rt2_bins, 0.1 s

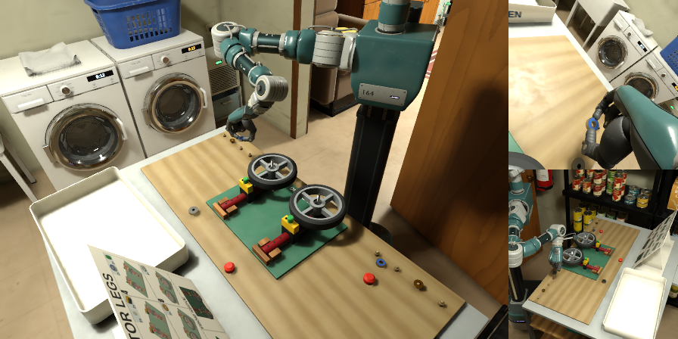R 320 -354 104, 0 0 -100, -4 -100 0, 7, tips 18 31 106, 18 62 108, 6 44 64, -10 41 57, -22 41 51. Base. Camera 1060 118 703, -67 -39 -64, -47 88 -5

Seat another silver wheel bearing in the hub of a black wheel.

0 137 143 134 128 128 142 255 128 128 128 128 128 128 128 128 128 128 128 128 128 128 128 128 128 128
